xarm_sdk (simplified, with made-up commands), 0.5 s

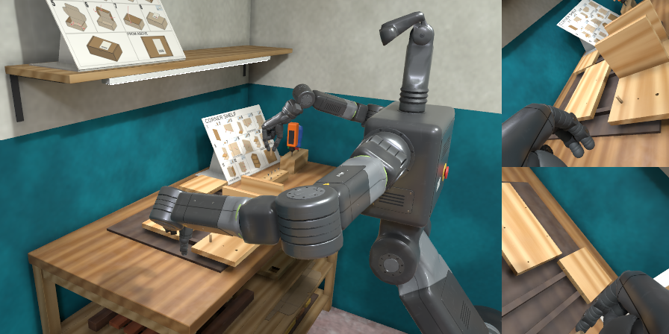R 506 -246 224, -1 0 -100, 93 37 0, 0, tips 15 38 124, 16 56 126, 6 45 62, -10 43 56, -22 42 51. L 405 394 163, 15 -21 -97, -55 79 -26, 39, tips 15 -20 124, 24 -74 125, 6 -74 125, -10 -40 65, -21 -39 59. Base. Camera -175 1117 689, 46 -82 -34, -87 -50 3
right.set_servo_cartesian([506.4, -246.1, 223.6, -179.8, -0.3, 111.7])
right.set_gripper_position(0)
right.move_thumb(15.2, 38.4, 124.4)
right.move_index(16.1, 55.9, 125.6)
right.move_middle(6.2, 45.0, 62.4)
right.move_ring(-10.1, 43.4, 55.7)
right.move_little(-21.8, 41.9, 50.7)
left.set_servo_cartesian([405.2, 393.7, 163.5, -165.0, 0.2, -145.2])
left.set_gripper_position(341)
left.move_thumb(14.9, -20.1, 124.2)
left.move_index(23.7, -73.7, 124.8)
left.move_middle(6.0, -73.5, 125.1)
left.move_ring(-9.6, -40.5, 65.5)
left.move_little(-21.4, -38.7, 59.3)
base.move(0.0, 0.0, 0.0)

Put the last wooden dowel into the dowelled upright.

right.set_servo_cartesian([473.4, -124.9, 243.4, -180.0, -0.6, 121.1])
right.move_thumb(16.8, 50.7, 120.2)
right.move_index(18.1, 44.6, 121.3)
right.move_middle(6.1, 45.0, 62.2)
right.move_ring(-10.4, 42.8, 55.9)
right.move_little(-21.4, 41.9, 50.7)
left.set_gripper_position(339)
left.move_thumb(14.8, -20.2, 124.2)
left.move_index(23.8, -74.0, 124.8)
left.move_middle(5.8, -74.2, 125.1)
left.move_ring(-9.6, -40.4, 65.6)
left.move_little(-20.9, -38.6, 58.9)
base.move(0.0, 0.1, 0.0)
